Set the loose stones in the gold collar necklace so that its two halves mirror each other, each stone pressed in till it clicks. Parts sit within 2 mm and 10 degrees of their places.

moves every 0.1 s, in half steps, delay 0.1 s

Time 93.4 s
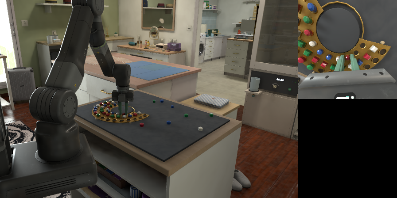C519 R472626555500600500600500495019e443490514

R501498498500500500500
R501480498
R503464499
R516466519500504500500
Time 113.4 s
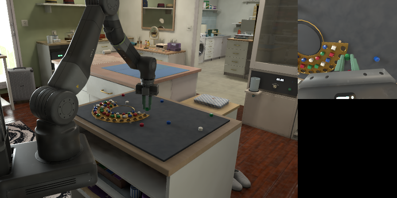C519 R497616550500600500598500478018e453487506

R398504485499490502500
R400506487499492502500
R400508487502492501500
R400510487502492501500
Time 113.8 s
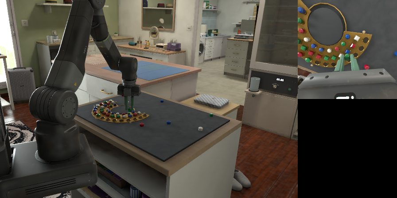C519 R475616547501600500599499485018e441483504

R400510487499492502500
R406512488499492502500
R416514488502492501500
R436512490502492501500
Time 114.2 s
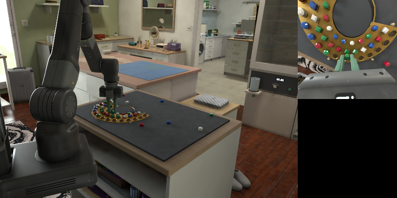C519 R456618545500600500599500490018e433482504

R459510493500494500500
R481506496499496502500
hold
hold
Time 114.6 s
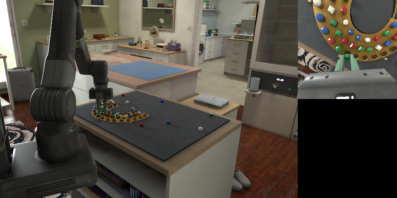C519 R446620544500600500600500495018e427481504

hold
hold
R501502498
R503504499
hold
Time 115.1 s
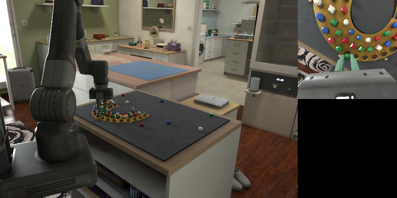C519 R446620544500600500600500495018e428482504

hold
hold
R498510499
R497518501
R497520501
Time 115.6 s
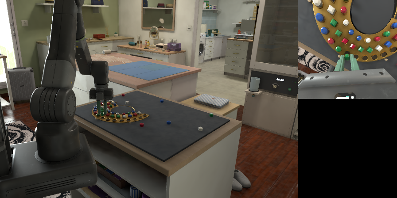C519 R446622544500600500600500495018e427483506

R498516499
R501514498
R501514498
R501516498
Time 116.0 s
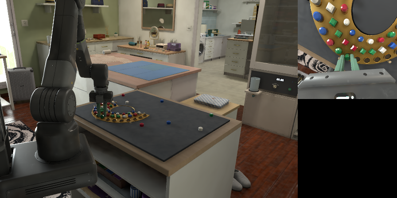C519 R446625544500600500600500495018e428484509

R499516497
R499516497
hold
hold
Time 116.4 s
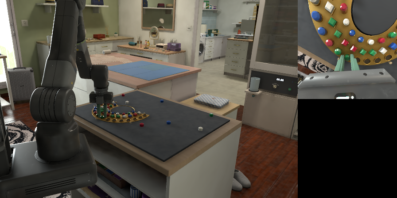C519 R446626545500600500600500495018e428485510

R499508497
R499502497500500500510
R499500497500500500506
hold
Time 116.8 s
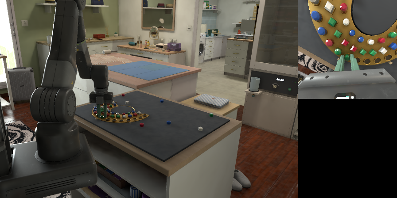C519 R446626545500600500600500495018e427485509

hold
R499498497
R499482497
R504466498500502500500
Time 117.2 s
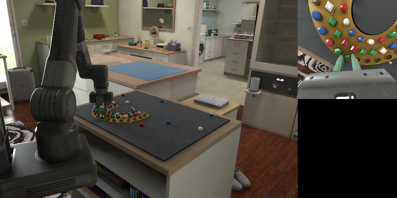C519 R446625544500600500600500495024e427484509

R525466488500506500500
R552476478500512500509
R577482470500516500500
R591486463500516500500
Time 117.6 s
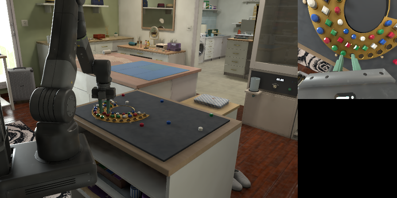C519 R453618541500600500599500488024e433480501

R595492461500516500500
R598498461501516498500
R598506461501516498500
R597512462498516499500
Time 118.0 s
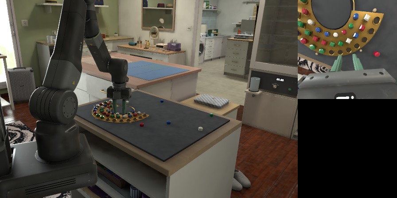C519 R475616533500600500597500476033e445480497

R591518463498516499500
R580522465498516499500
R559520475501514498500
R537516485501510498500
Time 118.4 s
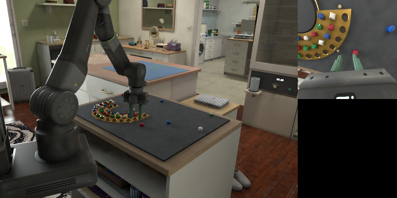C519 R492619527499600500594501466033e455483497

R518510491
R505504496498502499500
hold
hold
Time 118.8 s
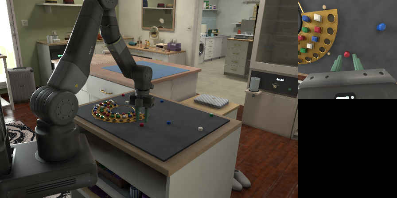C519 R497621525500600500592500461033e459484498

hold
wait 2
R497502498
hold
hold
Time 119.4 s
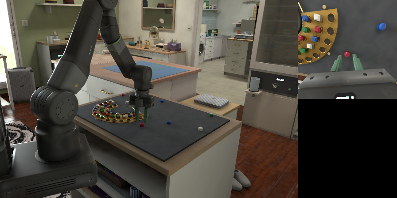C519 R497621525500600499592500461033e458484498

hold
R502516501
R501528503
R501526503
R500514500
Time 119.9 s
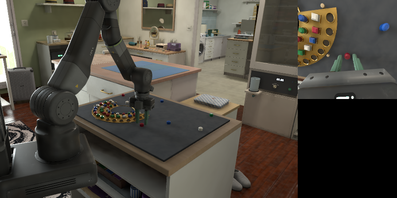C519 R497625525500600499592500461033e460487501

R499506497
hold
hold
R498500499500500500467
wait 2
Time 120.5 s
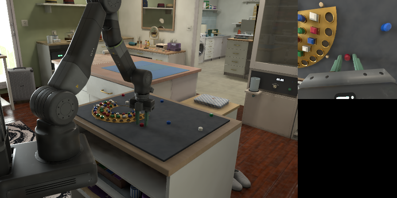C519 R497626525500600499592500461033e461487502

hold
hold
hold
hold
hold
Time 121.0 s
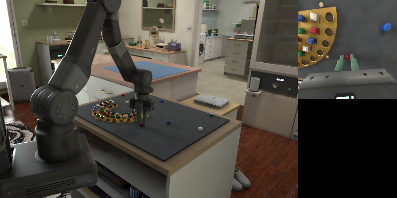C519 R497626525500600499592500461018e461487502

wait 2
R499480497
R494460498
R471460507503502499500
R445472516500504500500
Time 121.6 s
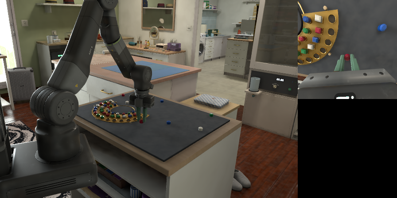C519 R494620526500600500592500461018e456483497

R420478525500504500500
R403484530500506500500
R397492533
R397502533502504501500
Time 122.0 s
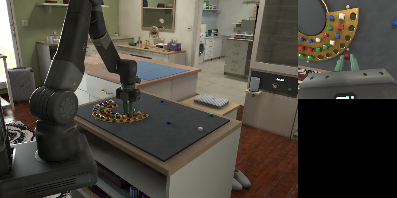C519 R475616533501600499590499457018e443479497

R403514530502506501500
R413522527
R435522520501504503500
R458518512501504503500
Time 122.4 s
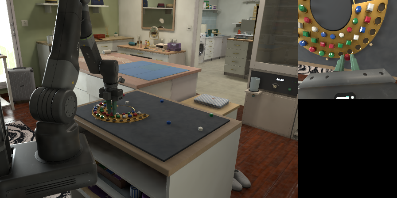C519 R456619539501600500589499454018e433480501

R481512504
hold
R501502498
hold
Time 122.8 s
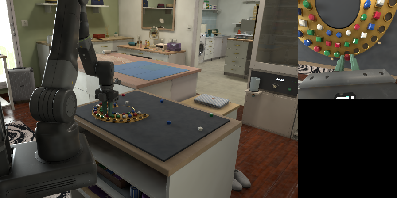C519 R454620539500600500588500453018e432481503

hold
hold
R501502498
R503502499
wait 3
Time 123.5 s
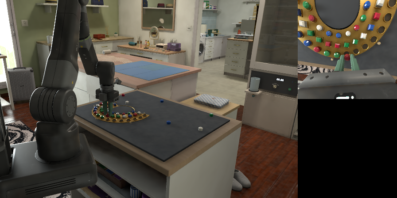C519 R454620540500600500588500453018e432481503

R497510501
R496518502
R499520502
R500518500
R499516497
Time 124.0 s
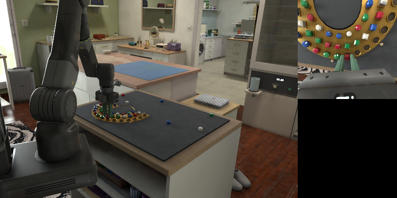C519 R453624540500600500588500453018e432483507

R499514497
R501514498
R501518498
hold
